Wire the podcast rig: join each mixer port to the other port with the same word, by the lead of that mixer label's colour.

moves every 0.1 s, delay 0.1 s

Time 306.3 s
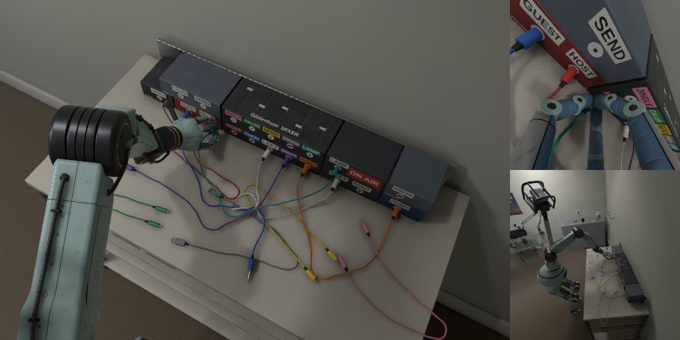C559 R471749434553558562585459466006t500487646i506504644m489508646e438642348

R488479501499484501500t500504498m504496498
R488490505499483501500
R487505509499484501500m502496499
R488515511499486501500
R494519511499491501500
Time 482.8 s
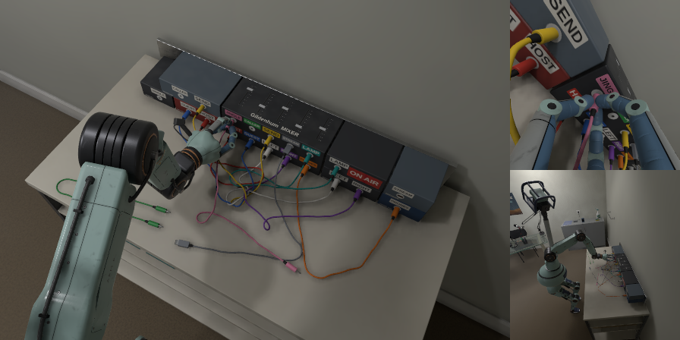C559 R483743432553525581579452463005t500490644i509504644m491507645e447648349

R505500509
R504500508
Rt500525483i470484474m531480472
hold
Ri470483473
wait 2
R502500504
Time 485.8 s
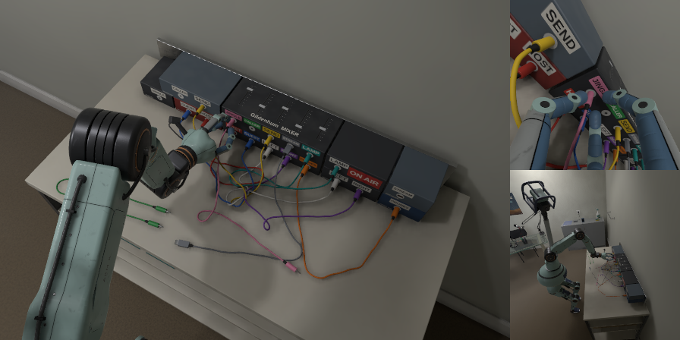C559 R481738429555525580578452461024t500480647i517510647m482510646e445642348

R500485460500514500500m500500501
R503489458500517500500t500498501i502501501m498501501
R507495463499519501500
R509501470499519502500
R512504474498519503500
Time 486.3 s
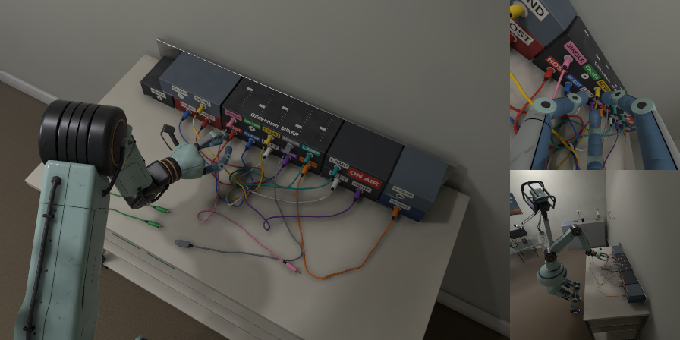C559 R482731408574526563566452442022t500481647i516510647m483510647e439633344

R513506477498519504500
R514506478498519504500
R514506479498519504500
R514506479498519504500
R514506479498518504500
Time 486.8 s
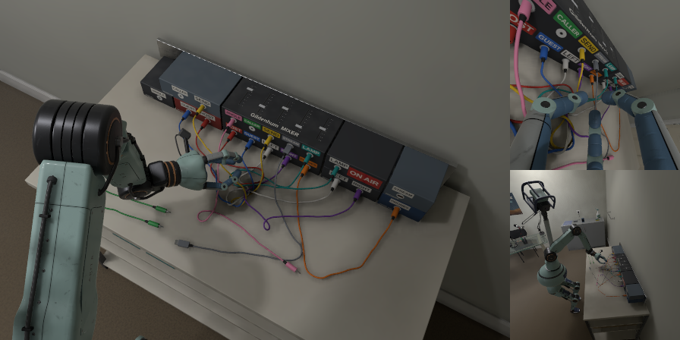C559 R490734395588533533546454424023t500480647i516509647m483510647e438633344

R514506478499518504500
R514506478500519504500
R514506479500518504500
R514506479500518504500
R514506478500518504500
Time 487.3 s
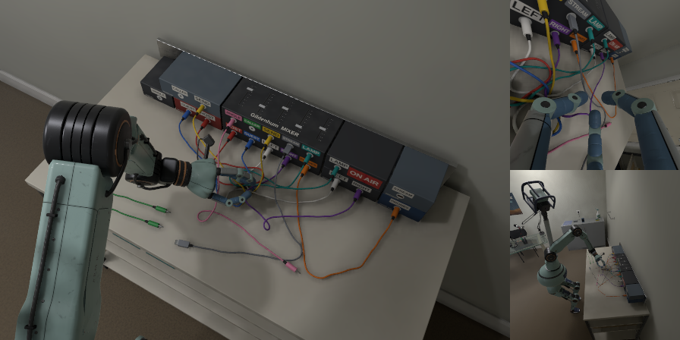C559 R498738382591540502521455413023t500480647i517509647m483510647e441635344

R515506478500518504500
R515506479500518504500
R515506479501519504500
R515505478501518504500
R514505478502518503500
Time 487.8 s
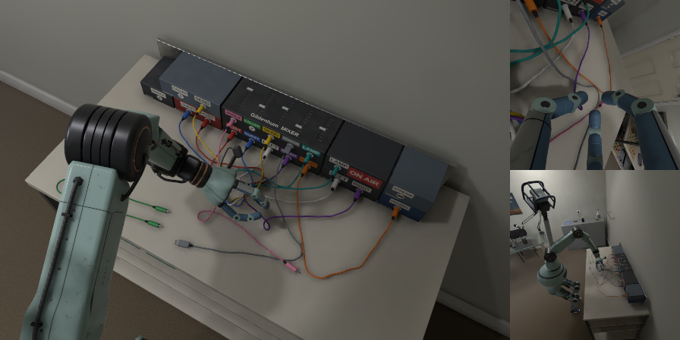C559 R506742370583547471494457410023t500480647i517509647m483510647e448637344

R515506478502518503500
R515506478502518503500
R515506478502518503500
R515507479502517503500
R513509481502515503500
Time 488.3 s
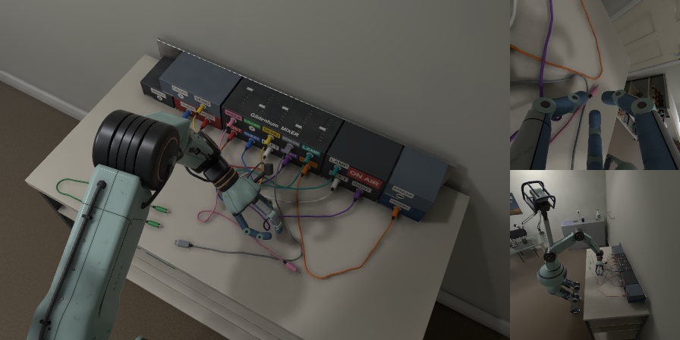C559 R514745357566554448467459415023t500480647i517509647m483510647e458640343

R510511485502512503500
R506511491501507502500
R503510496501504500500
R501506499
R500501500500500500500
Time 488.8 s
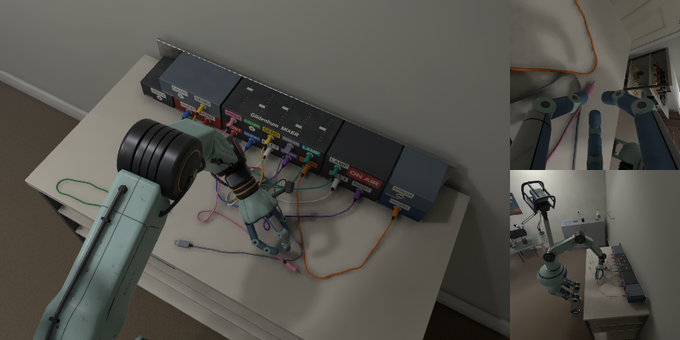C559 R518750350553558438453459422023t500480647i517509647m483510647e465645342

hold
R500500500
R501501499
R503502495
R507505490
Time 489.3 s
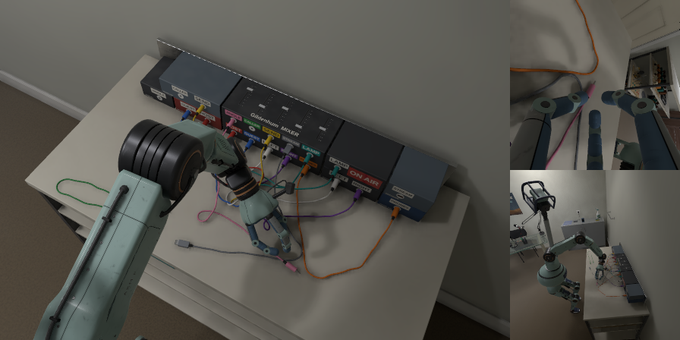C559 R518751350553558438453459422023t500480647i517509647m483510647e465645343

R511509485500501500500
R513512482
R510514486500501500500
R506514492
R502511497
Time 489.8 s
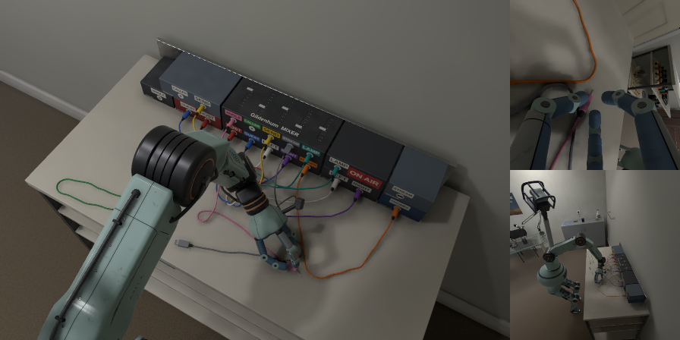C559 R524757342552557437451459423023t500480647i517509647m483510647e470647341

R501508499t500505500i495497500m505498500
R500505499t500505500
R500506499t500504501i495497500m505497500
Rt500504501i496497500m505497500
R499504498t500501500i497498498m503497498
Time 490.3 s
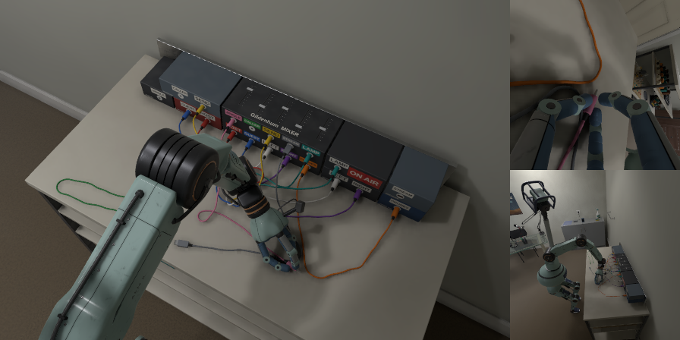C559 R525760343553557437451460422011t500488646i512507647m487509647e471650342

Rt500503498i493496496m507494496
Rt500504498m508494496
R499502498
R499499499i498499500
R499495499
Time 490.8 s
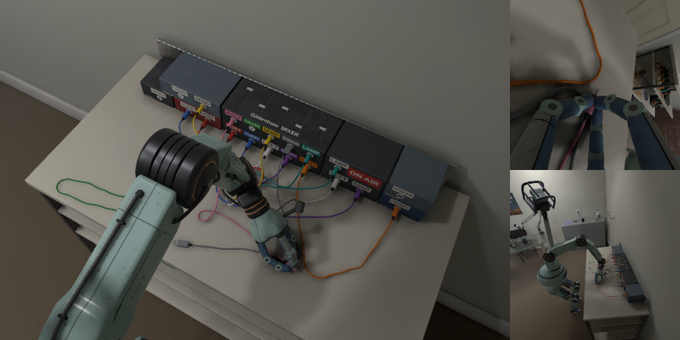C559 R524760342552558437451460422005t500489646i505503644m489509647e470650342

R499491500
R499486501
R499484501
R499486501
R500490500
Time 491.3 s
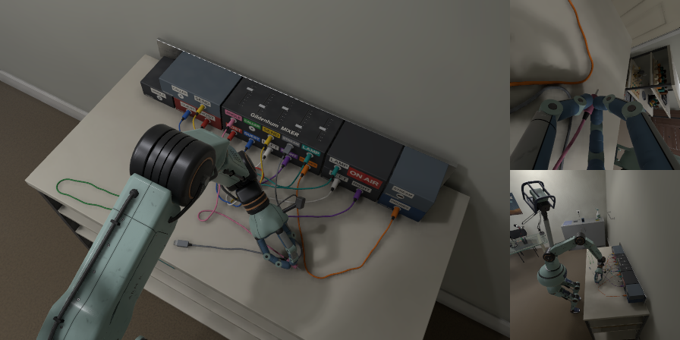C559 R524753342552558437451459423004t500488646i505503644m490508647e470646341

R500495500
R500498500
hold
hold
R497494497500497500500t500505498i498499499m506493496
R494490493500493500500t500506497i497498498m507493495
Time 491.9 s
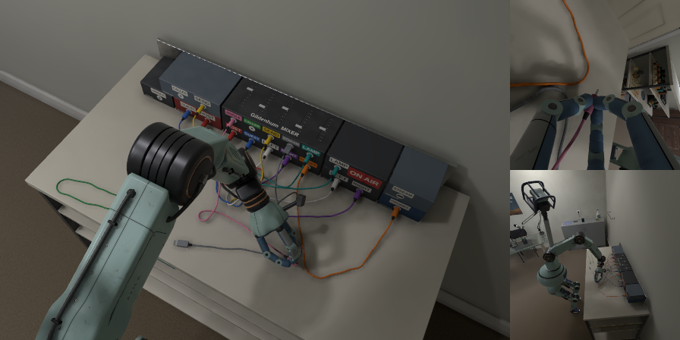C559 R524751342552558437451459423004t500488646i505503644m490508647e469644340

R491497489500488500500t500507497m508493495
R488509486499486500500i497498498
R488520487500487500500t500506497i498499499m506494496
R491525490500489501500t500503499i501501501m503495498
R495520494
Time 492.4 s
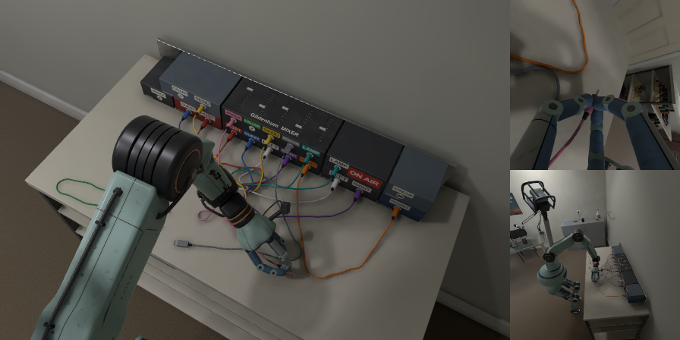C559 R519753337564557449468459415002t500488646i504502643m491508646e465638339

R498512498500498500500
hold
hold
hold
hold
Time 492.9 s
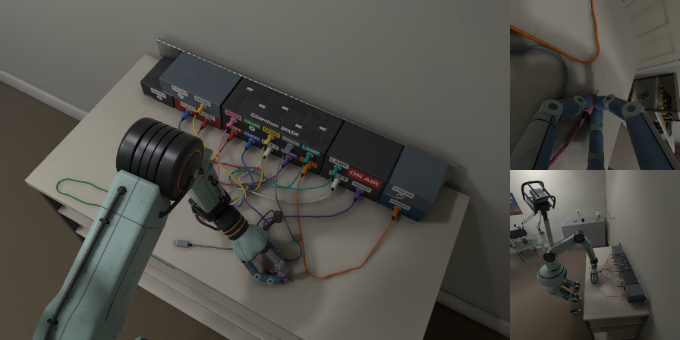C559 R518759335566557452473459413004t500487647i505502644m491508646e465642341

R500499500500494500500
R499499499500488500500t500502499i503502501m501497499
R498498499500486500500t500498499i507504502m497499500
R498499499500487500500t500495499i509506502m494501500
R499502499500492500500i508505501
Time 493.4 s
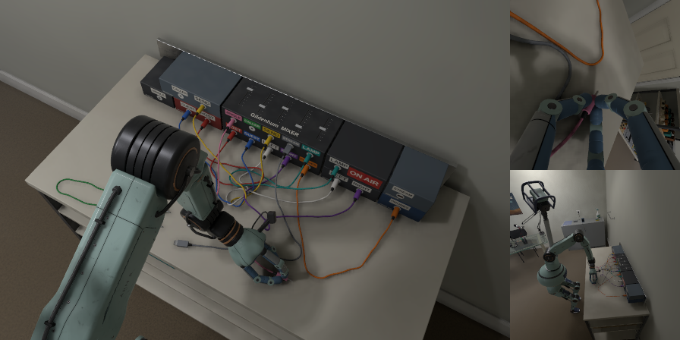C559 R518759335573557464488459410008t500486647i509505646m489507646e464639340

R500504499t500504501i499500501m502498501
R500505500t500504499i495497498m505497498
R500504500t500504498i492496497m507496497
Rm505495496
Rt500501500m504494497
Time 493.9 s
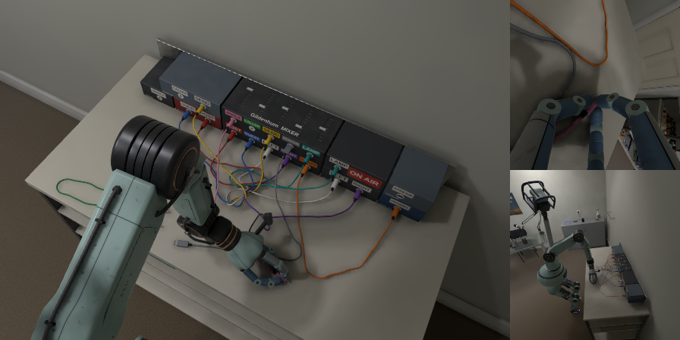C559 R518760335575557467492459409007t500488645i508505644m489509646e464640340

Ri499499500m503494498
hold
R500501500
R500498500
R499494500
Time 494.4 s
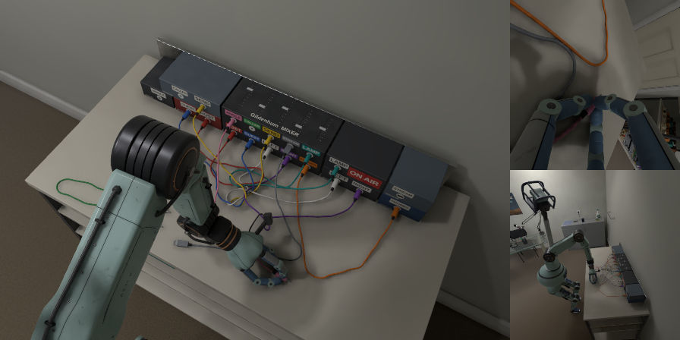C559 R518760335575557467492459409006t500488645i506504644m489509646e464640340

R499490500t500501499i501501500m502495498
R497487501
R496485502
R497486502m501497499
R498490501
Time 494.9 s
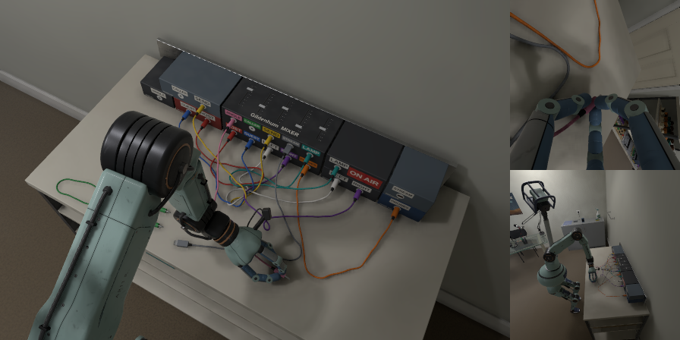C559 R516754336575557467492459409008t500486646i507504644m489507646e462635338

R499495501
hold
R500500500
hold
R500499500
R499496502500497500500
R497493506501494500500m502496498
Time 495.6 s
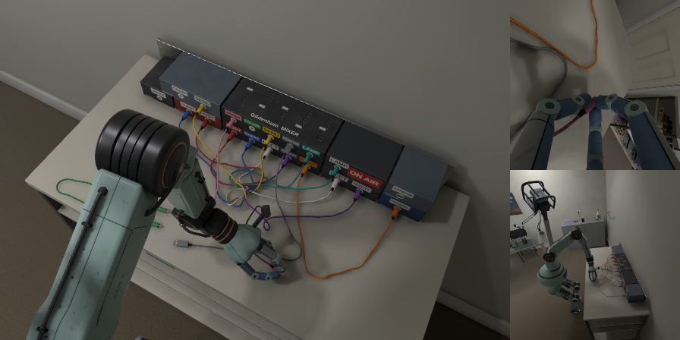C559 R516752336575557467492459409008t500486646i507504644m488507646e461632337

R495487511501490501500
R494481515500486502500
R493479518500483501500
R493479520501482501500
R493482522501482501500
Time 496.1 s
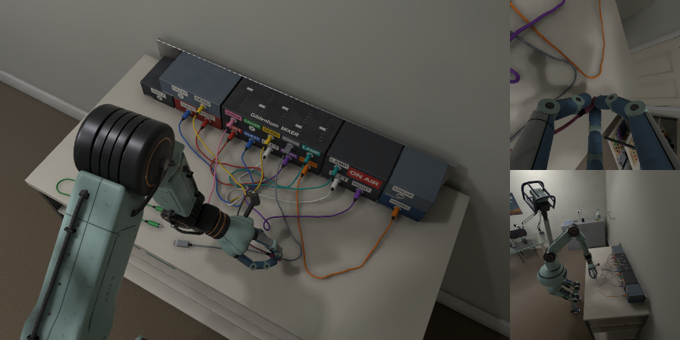C559 R513744343579559484512459409008t500486646i507504644m488507646e457624333

R492485524500482501500
R492488525500482500500
R492489525500482500500
R492489526500482500500
R492489526500482500500
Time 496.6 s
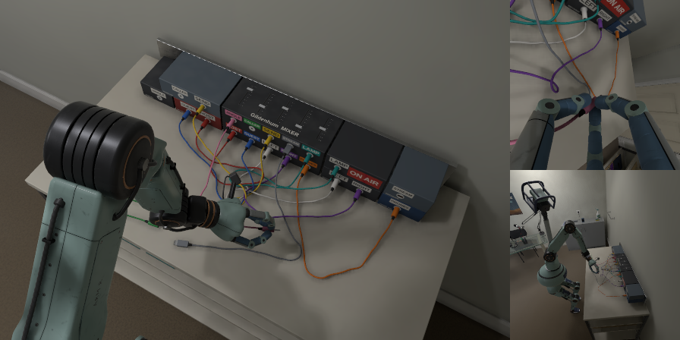C559 R508736357580560511542460419008t500486646i507504644m488507646e453616327

R492490526500481500500
R492491526501481500500
R491494528501481500500t500503499m502496498
R490498529500482500500t500504499i499499500m503495498
R490500530500482501500t500505498i498498499m504494497
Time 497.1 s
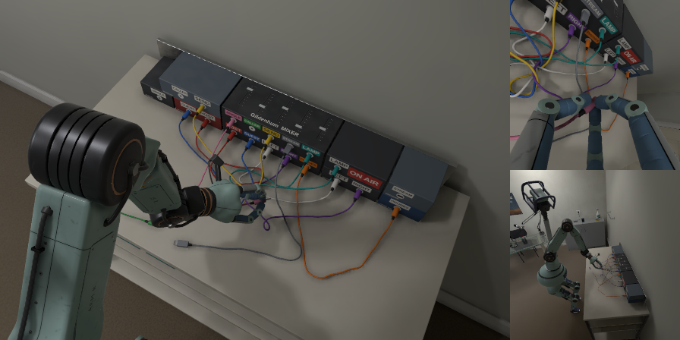C559 R503731372571559538567460438008t500486646i507504644m488507646e452612323

R489501531500481501500t500506498i497498499m505494497
R489502531500481500500t500506497i497498498m506493496
R489503531501482500500t500507497i497498498m507493496
R490503532501482500500
R491503531500483501500i498499499m507492496
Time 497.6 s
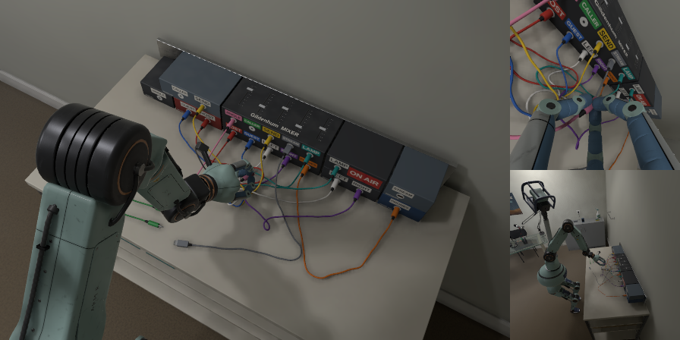C559 R496732389554559559584459464004t500487646i504502642m489507646e454613324

R494506529500485501500
R498510529501487500500
R501513529501489500500
R503515528500491500500
R503516527500492500500
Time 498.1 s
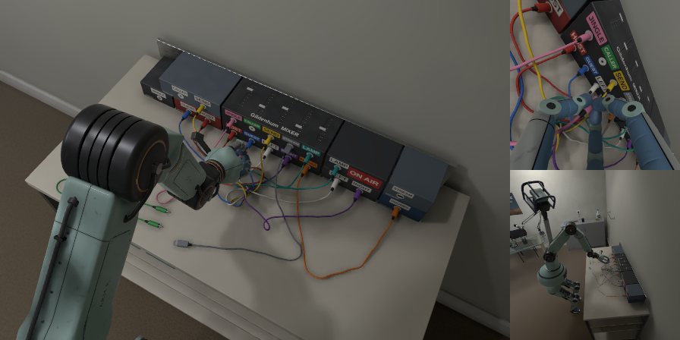C559 R493736406537559572590459487003t500487646i503502642m489507646e458620329

R504516527500493501500
R504516525500494501500
R504517521501494500500
R503517516
R503516511500498500500t501506497i500500501m504492496
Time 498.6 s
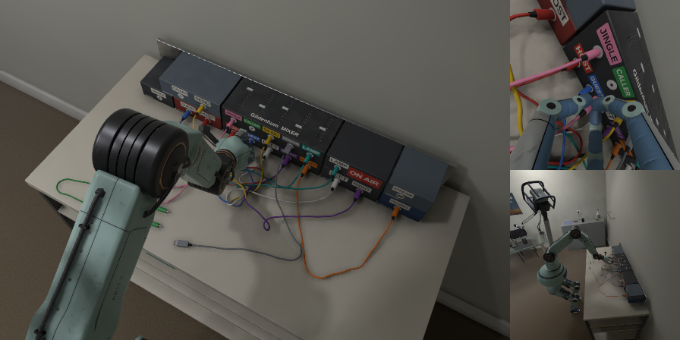C559 R494745420527560576592460499003t500487646i503502642m489507646e462631336

R502511507t501505498i501501501m503493497
R502506504t500503499i504502502m501496499
R501503501
hold
R500500500
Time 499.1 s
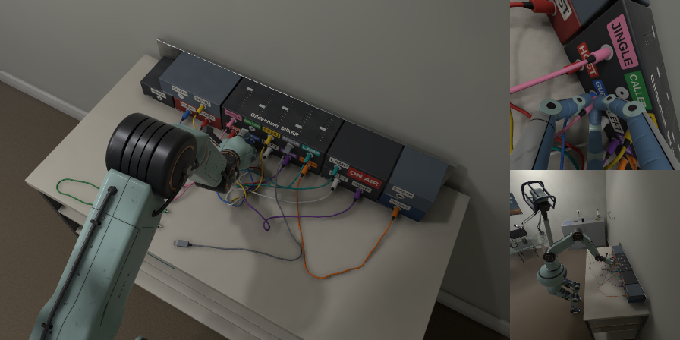C559 R496750424526560576592460500006t500487646i506503644m488507647e463637339

hold
hold
R500502500500501500500
R499503500500502500500
R498504500500502500500
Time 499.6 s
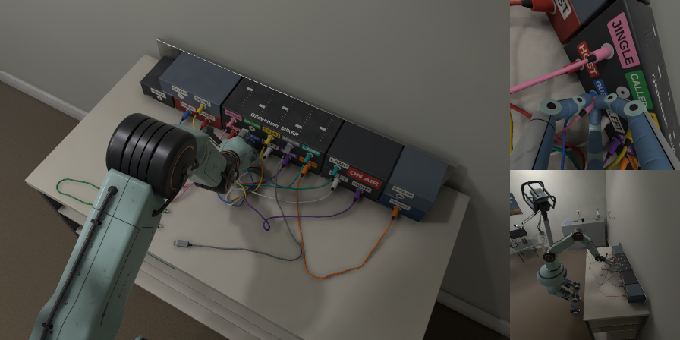C559 R496751424527560576592460499007t500487646i507504644m488507647e463637339

R499505499500503500500t500502499m502497498
R499506499501503500500t500501500m501499500
R499506499502503499500t500499500i501501500m499500500
R499506499503503499500t500498500i502501500m498500500
R500506499503503499500
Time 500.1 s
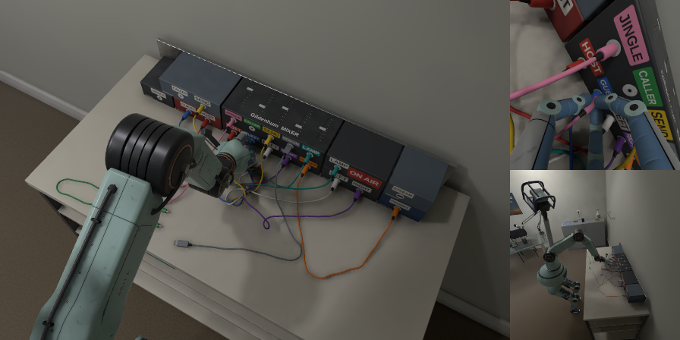C559 R495753423531558576591459494008t500486646i508504644m488509647e462639341

R500505499
hold
Ri497499499
Rt500505500i502502501m504497500
hold
Rt500500499i500501501m502499499
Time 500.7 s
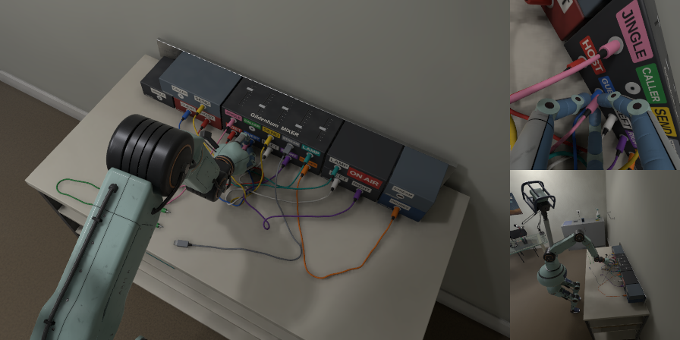C559 R495754423533556576591459491012t500486646i511506645m487507647e462641342

Rt500501498i495497498m504497497
hold
Rm503498498
Rt500503499i494497497m504498498
R499496498i493497497
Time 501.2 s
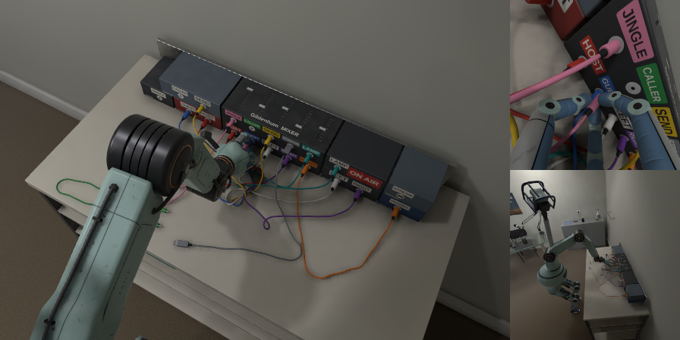C559 R495754423533556576591459491011t500486646i512506646m489507646e462641342

R498491496t500504498m505497497
R498489496t500503499i495498498m504498498
R498489497t500502499i497498498m503499498
R499493499
hold
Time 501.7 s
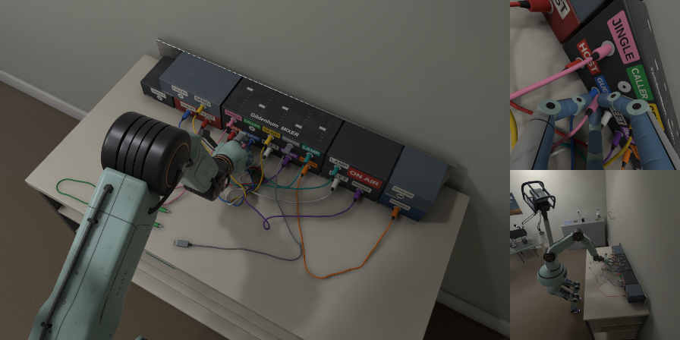C559 R494751422533556576591459491009t500487646i511506645m489507646e461637340

hold
R500500500
R499499499t500503498i494497497m505497497
R497495496502499499500t500510495i487492492m513492493
R495489493505498498500t500516491i479488485m520488486
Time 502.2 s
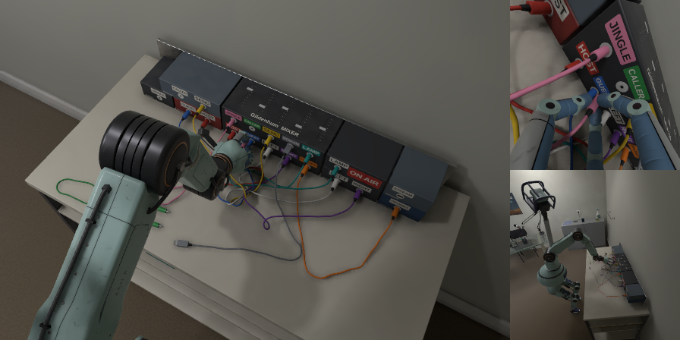C559 R494749421533556576591459491009t500487645i511505645m489507646e461636340

R491481487509498496500i479488485m521488486
R485473482512497495500t500516491i479489484
R477469484511494495500t500516491i478488484m522487485
R471469489509493496500t500517491i477488483m522487484
R464473498505493498500t500518490i477487482m523486483
